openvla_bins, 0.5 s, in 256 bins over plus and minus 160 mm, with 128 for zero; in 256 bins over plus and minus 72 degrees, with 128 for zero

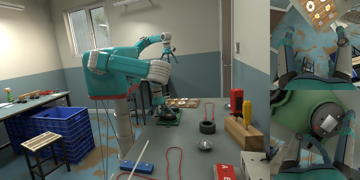R 164 160 1046, 19 97 16, -52 24 -82, 0, tips 0 -5 111, 89 0 114, 0 4 111, -89 0 114. L 279 -225 1398, 13 97 23, -28 25 -93, 126, tips 0 73 123, 73 0 123, 0 -73 123, -73 0 123. Base. Camera 453, -13 -97 -23

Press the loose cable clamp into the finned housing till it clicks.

128 134 129 128 128 128 1 128 128 128 125 128 130 128 128 128 135 128 132 128 128 128 128 128 128 255 128 128 128 128 128 128 128 128 128 128 128 128 128 128 128
